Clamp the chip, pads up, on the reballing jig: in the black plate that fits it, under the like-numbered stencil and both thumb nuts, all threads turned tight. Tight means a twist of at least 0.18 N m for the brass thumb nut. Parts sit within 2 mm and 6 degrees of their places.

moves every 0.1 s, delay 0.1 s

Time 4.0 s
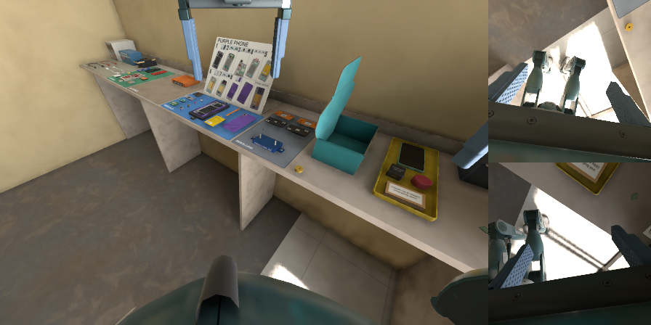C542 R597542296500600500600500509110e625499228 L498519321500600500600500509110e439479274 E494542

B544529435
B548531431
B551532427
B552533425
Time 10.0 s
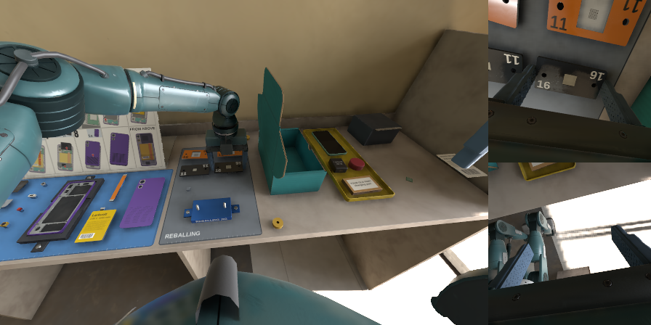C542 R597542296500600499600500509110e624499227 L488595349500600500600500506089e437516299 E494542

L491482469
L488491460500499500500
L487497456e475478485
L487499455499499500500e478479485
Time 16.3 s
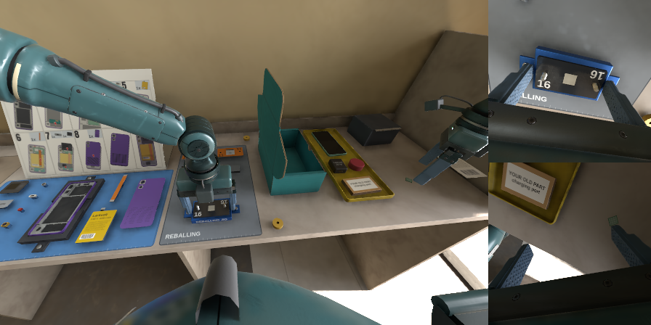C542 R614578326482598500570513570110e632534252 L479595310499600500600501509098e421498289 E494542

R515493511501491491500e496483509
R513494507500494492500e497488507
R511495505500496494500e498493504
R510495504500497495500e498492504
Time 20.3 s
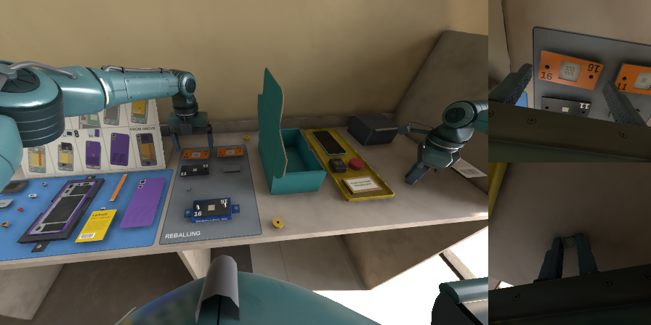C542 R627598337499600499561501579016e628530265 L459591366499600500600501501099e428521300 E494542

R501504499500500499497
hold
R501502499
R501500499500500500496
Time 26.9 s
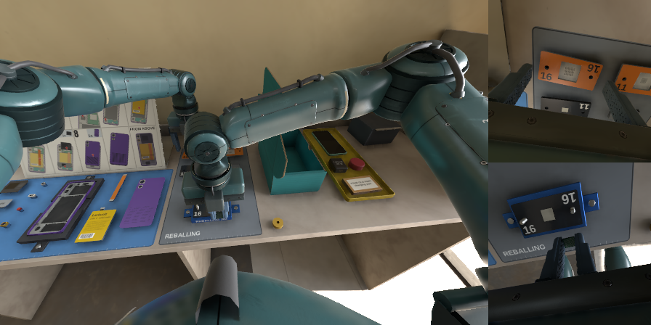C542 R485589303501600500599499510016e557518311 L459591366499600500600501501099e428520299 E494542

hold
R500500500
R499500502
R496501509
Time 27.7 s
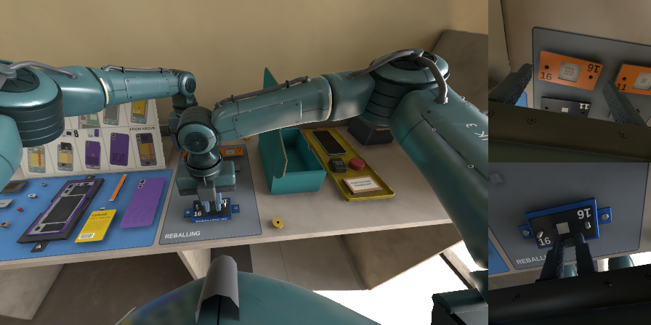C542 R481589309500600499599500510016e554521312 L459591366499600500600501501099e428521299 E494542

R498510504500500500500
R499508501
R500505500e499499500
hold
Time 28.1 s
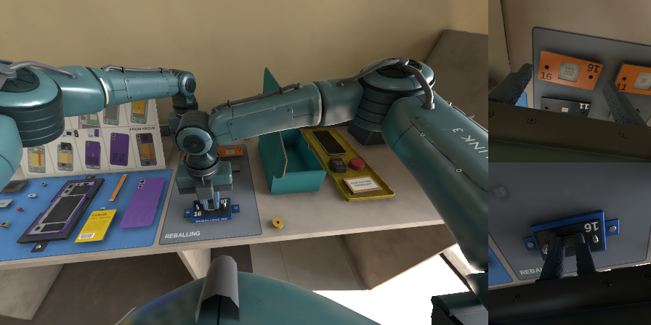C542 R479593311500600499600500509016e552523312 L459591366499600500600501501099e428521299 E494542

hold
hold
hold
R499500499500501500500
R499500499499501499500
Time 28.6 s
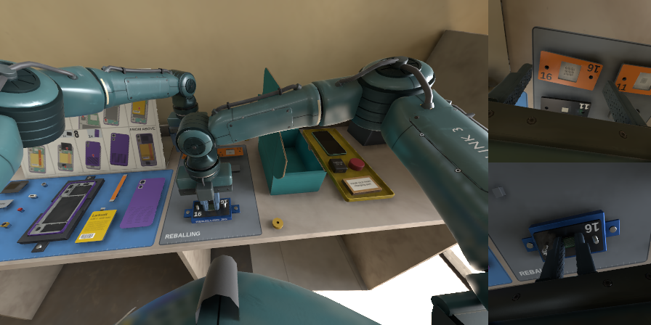C542 R479594311500600500600500509016e552523312 L459591366499600500600501501099e428521299 E494542

hold
hold
hold
R500501500500500500504
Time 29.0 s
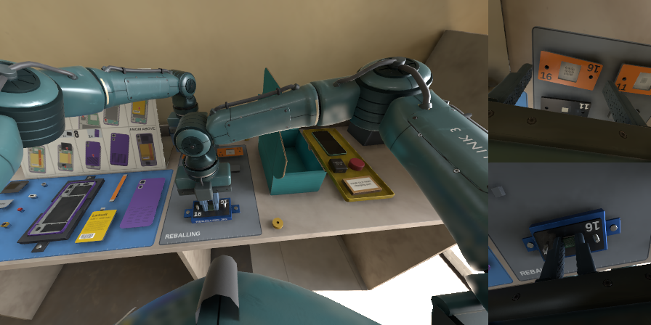C542 R479594311501600499600499509016e552523312 L459591366499600500600501501099e428521299 E494542

hold
hold
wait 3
R501485499 L499505500500500499500
R504470498 L499510501500501498500
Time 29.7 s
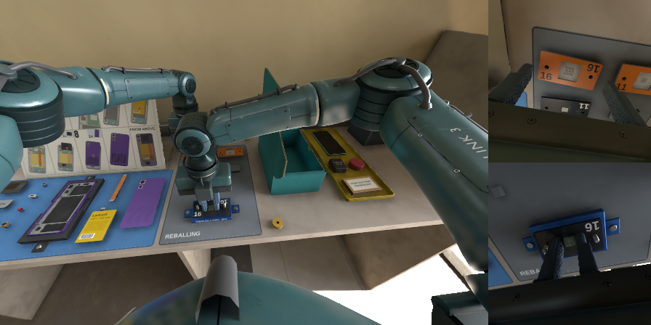C542 R479594311501600499600499509019e552523312 L459591366499600500600501501099e428521299 E494542

R514465491 L499512501
R526468482 L500511501
R535474476e534479492 L500507500
R540479474e537482490 L500504499500500500480
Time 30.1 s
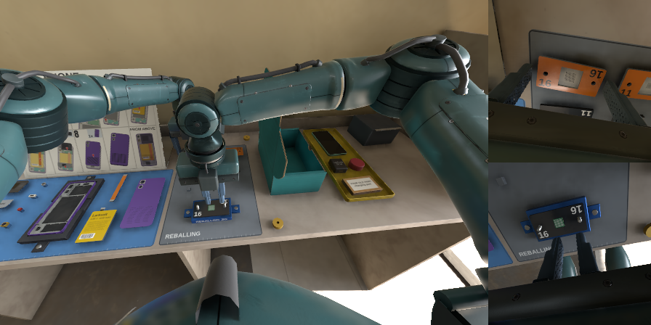C542 R485580307501600499600500509020e559516310 L459596366501600500600499500099e427524300 E494542

R542481475 L500502500
R544482478
R546484483
R548485489
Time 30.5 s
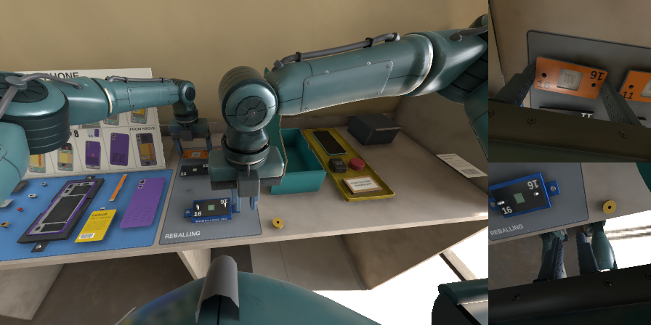C542 R503571296500600500600500509020e577509305 L459596366501600500600499500089e427524300 E494542

R550487495
R551489500
R552491505
R552492507e547512463
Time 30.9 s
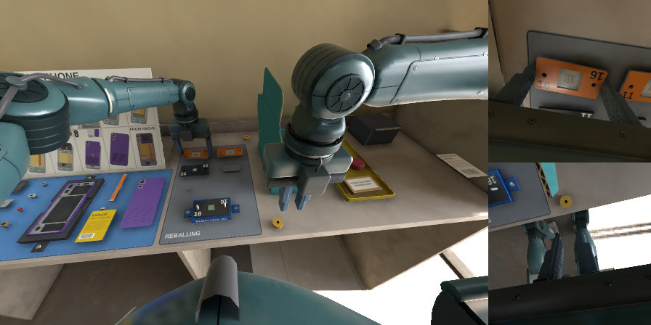C542 R524566293500600499600500509020e599511295 L459596366501600500600499500089e427524300 E494542

R552494509
R551496510500501499500
R552498512
R552499513
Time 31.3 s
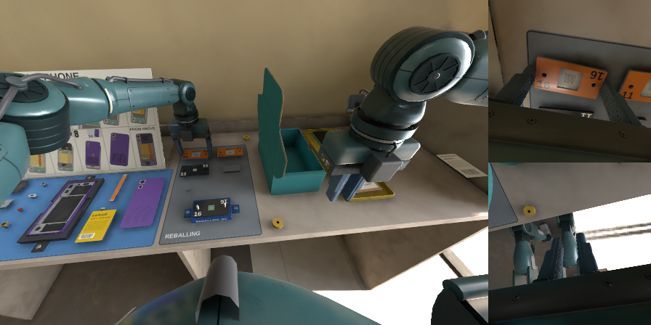C542 R547563296500600499600500508020e618518278 L459597366501600500600499500089e427524300 E494542

R551499514
R549500514
R542501512
R532501509
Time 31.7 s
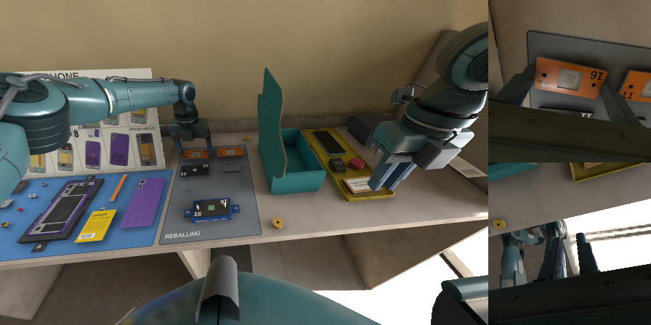C542 R568562302500600499600500508020e628527262 L459597366501600500600499500089e427524300 E494542

R517500505
hold
R501500500500500499500
hold
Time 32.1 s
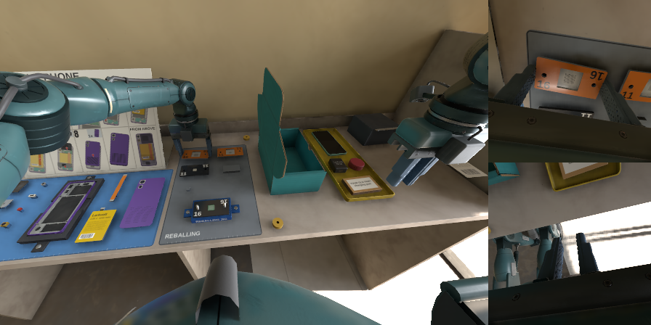C542 R577563304500600499600500508020e630530257 L459597366501600500600499500089e427524300 E494542

L500498499
L500485498
L502473495
L508474480500499500500e488473491
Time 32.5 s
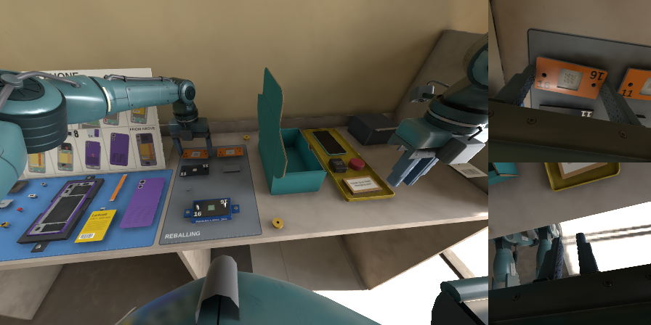C542 R577563303501600499600499508020e630530257 L459596366501600500600499500089e426523299 E494542

L514483464500498500500
L517492455500498500500
L518497453500498500500e484477487
L519500452499498500500e489479488
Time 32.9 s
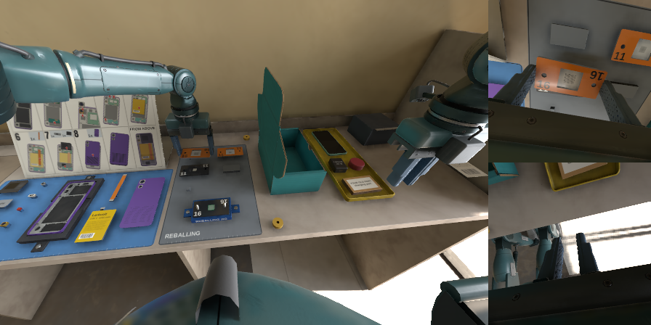C542 R577562304501600499600499508020e630530257 L464586352500600501600500502089e419511294 E494542

L519500452499498500500e493481489
L518500452499498500500e496483490
L518500453499498500500e498483490
L518500453500498499500e501484491
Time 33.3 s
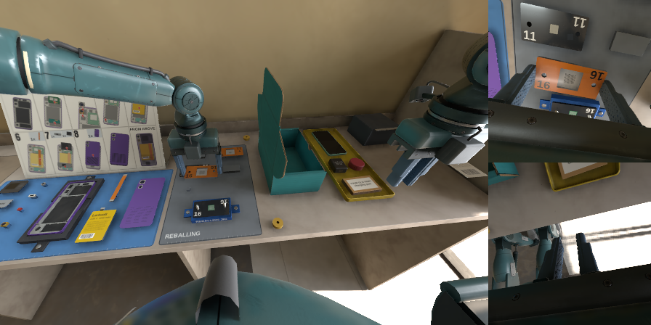C542 R577563304501600499600499508020e630530257 L471586334500600500600500505089e416502289 E494542

L518501455500498500500e504485493
L513506466499498500500e506492498
L508511479e506498501
L504509491
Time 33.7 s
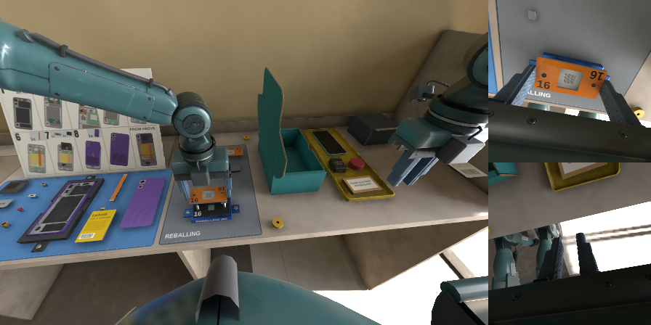C542 R577562304501600499600499508020e630530257 L478587313500600500600500509089e417496287 E494542

hold
L500500500
hold
hold
L500501500
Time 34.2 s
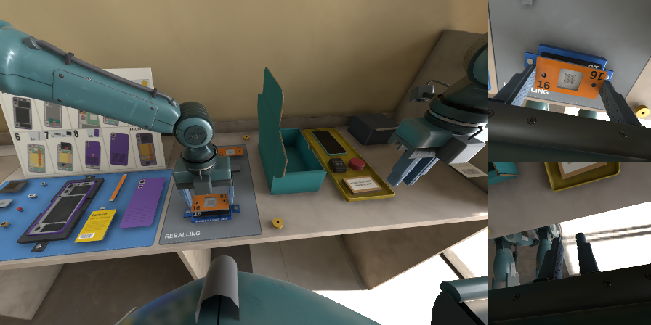C542 R577562304501600499600499508020e630530257 L479589310500600500600500509089e418496287 E494542

L500502500
L500504500
L500504500
L500504500
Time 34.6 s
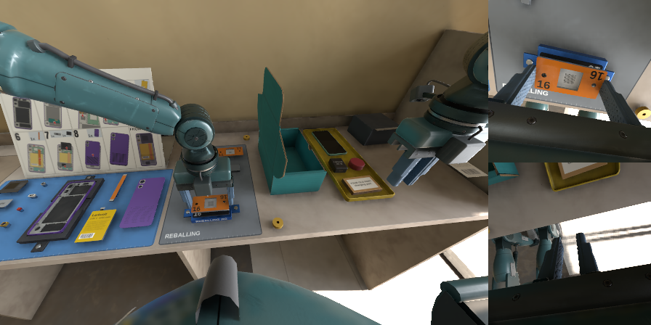C542 R577562304501600499600499508020e630530257 L479591310500600500600500509089e419497287 E494542

L500505500
L500506500
L500507500
L500506500
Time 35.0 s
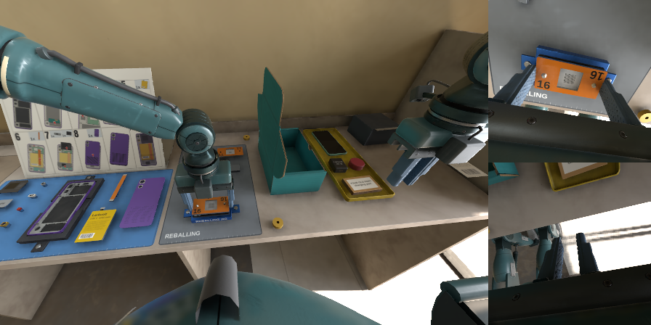C542 R577562304501600499600499508020e630530257 L479593310500600500600500509089e419498288 E494542

L500503500
L500501500
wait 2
L500501500500499500510
hold
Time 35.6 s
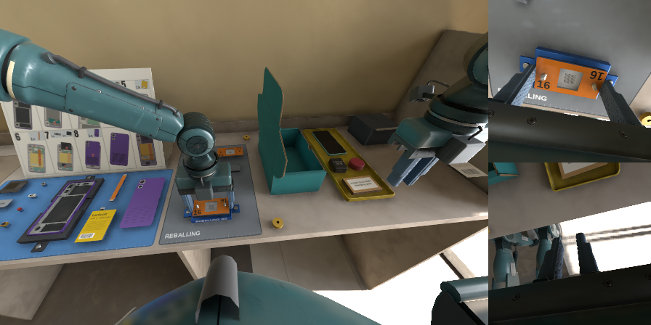C542 R577562304501600499600499508020e630530257 L479594310500600500600500509089e419499289 E494542

hold
hold
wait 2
L500485501
L500473503500499499460
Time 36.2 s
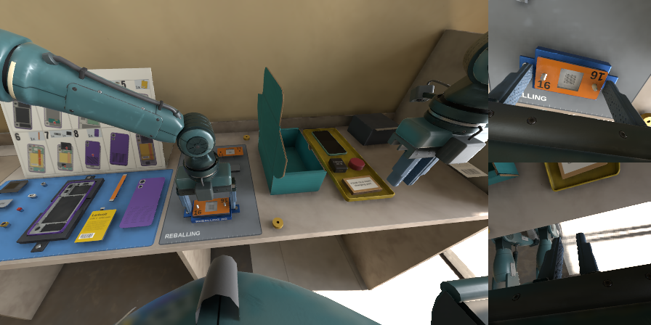C542 R577562304501600499600499508020e630530257 L479594310500600500600500510099e419499289 E494542

L500476507499494497460
L500487511498488495460
L499494514497484494460e492502498
L499497516497483493460
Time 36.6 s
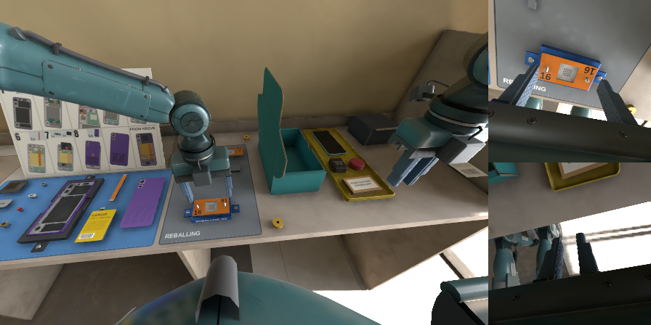C542 R577562304501600499600499508020e630530257 L479585313504600499598496519078e415497286 E494542

L499499517497482493500
L499499517497482493500
L500499517498483493500
L500498518498483492500
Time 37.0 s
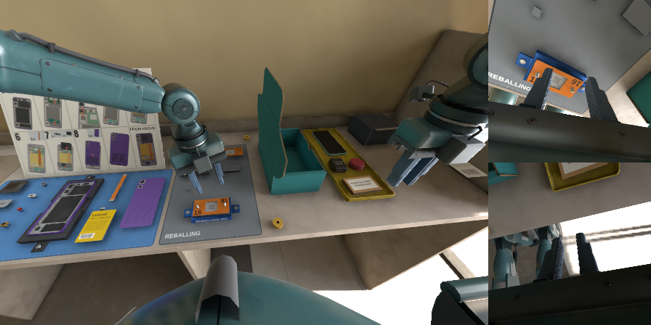C542 R577562304501600499600499508020e630530257 L479584320516599496589488544042e412500286 E494542

L499498517497482492500
L499498517497482493500e495503499
L500498517497483493500
L501498518498483493500e493510501
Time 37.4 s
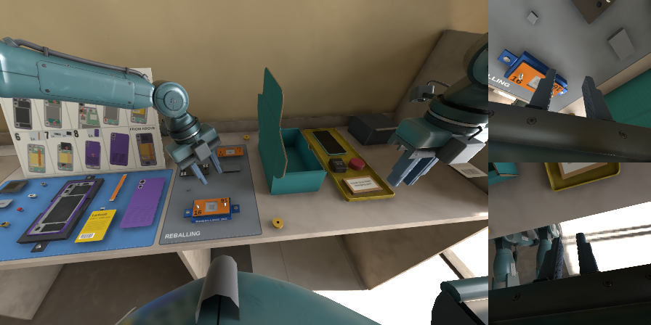C542 R577562304501600499600499508020e630530257 L479583328528596498572481567038e408502286 E494542

L501499518498482493500e490515502
L501499518497482493500e493512502
L502499517497483493500e496507501
L503499518498483492500e498505501
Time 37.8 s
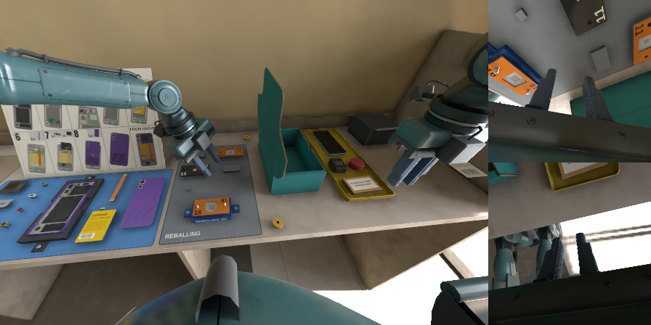C542 R577562304501600499600499508020e630530257 L479583336538593503550477584038e405507287 E494542

L503499520498483492500
L503499522497483493500
L506499526497483493500
L508501530497482493500e506515509
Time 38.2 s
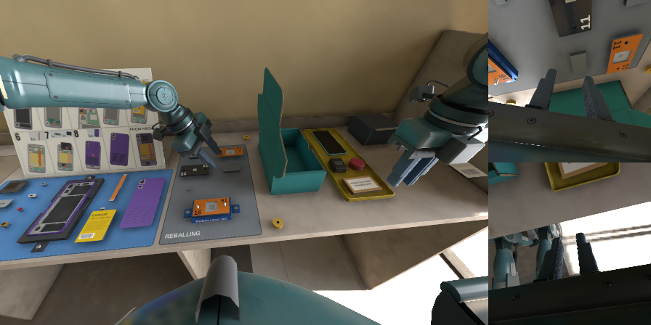C542 R577562304501600499600499508020e630530257 L481582344546588510524477594038e405510288 E494542

L510502532498482493500
L512502533498483493500
L514501533498483493500
L514502532497482493500
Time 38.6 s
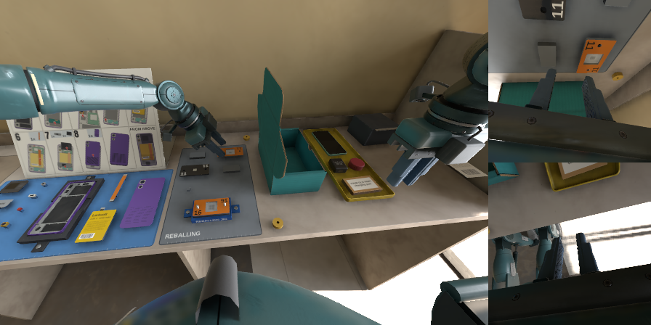C542 R577563304501600499600499508020e630530257 L484583356551584518499480598038e410516292 E494542

L513503532497482493500
L513503533498483492500
L513503532498483493500
L513504532498482493500
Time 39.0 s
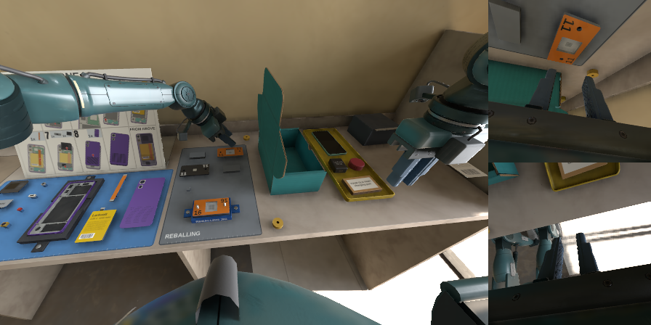C542 R577563304501600499600499508020e630530257 L491584372554579529468487594038e419521297 E494542

L514507530498482493500
L514512527498483493500
L514516522498484494500
L513518516498486495500
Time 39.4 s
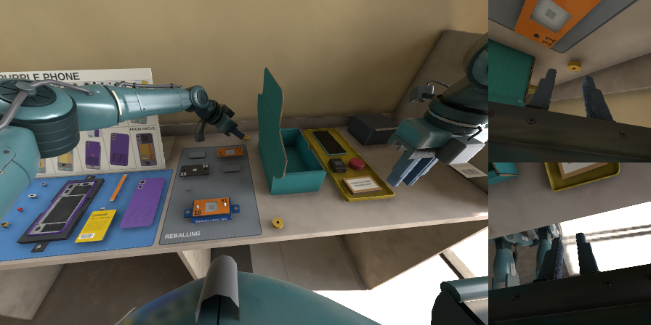C542 R577563304501600499600499508020e630530257 L497587385553574540444496583038e430527301 E494542

L508512509499492497500
hold
hold
hold
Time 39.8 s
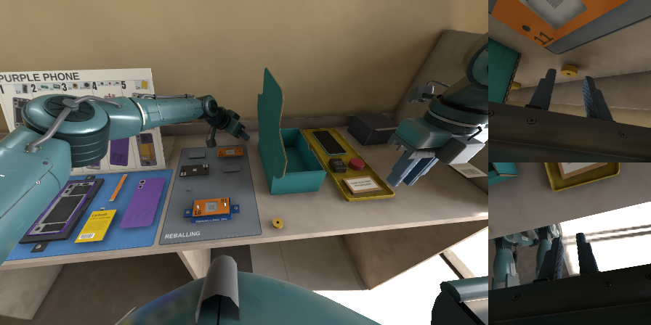C542 R577563304501600499600499508020e630530257 L501592390552573545434501575038e437532302 E494542

L504503503501501500500
L508507505
L508509506
L506507505
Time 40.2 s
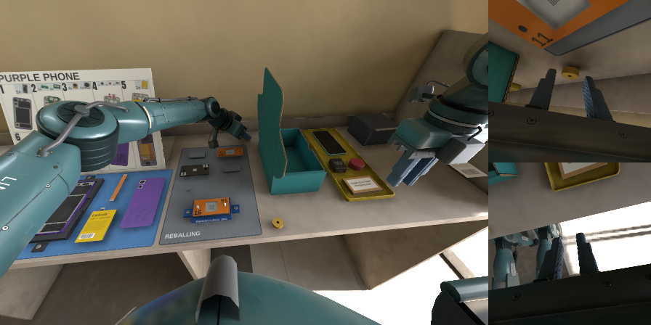C542 R577563304501600499600499508020e630530257 L503594391552572545434500575038e439534302 E494542

L504506503
L503503502
hold
hold
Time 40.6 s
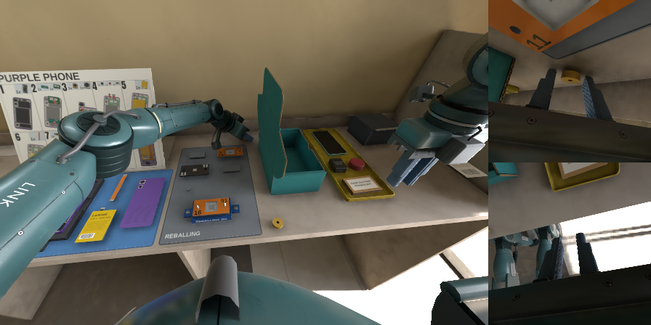C542 R577563304501600499600499508020e630530257 L505596392552572546434500575038e443538302 E494542

L500500500501500500475
hold
L500500500500500500500
hold
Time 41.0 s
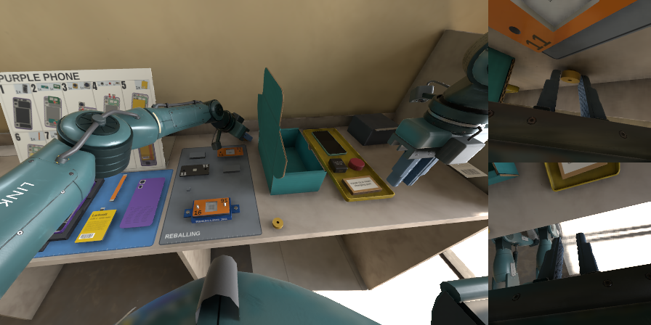C542 R577563304501600499600499508020e630530257 L505596392552572546434499575026e443538302 E494542

hold
hold
L495485496
L490471490500501500500
L484468477500504500500
